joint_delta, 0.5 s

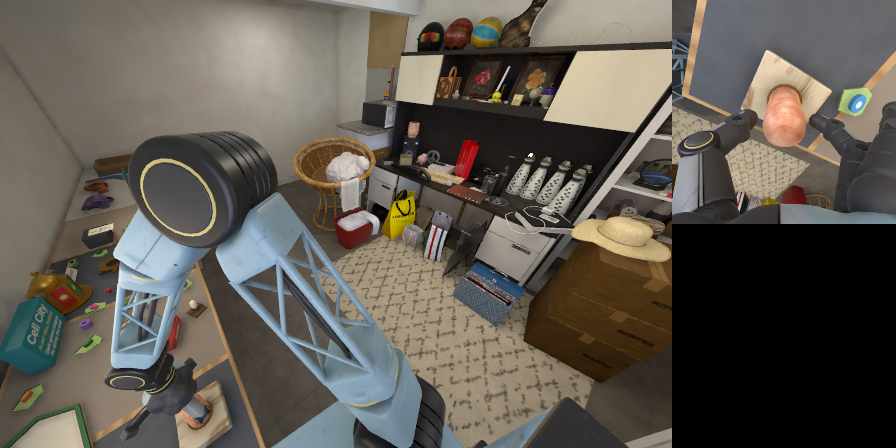R joints -32 30 22 124 -21 30 35, 400 404 121, 0 0 -100, 82 57 -1, 71, tips 0 -48 176, 30 124 157, 0 46 178, -30 124 157. Torso joints 526. Base. Camera 16 160 894, 70 -41 -58, -50 -87 0

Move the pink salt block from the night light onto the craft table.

R500500499501499498501478t500513500i500501500m500488500r500501500 B500500500
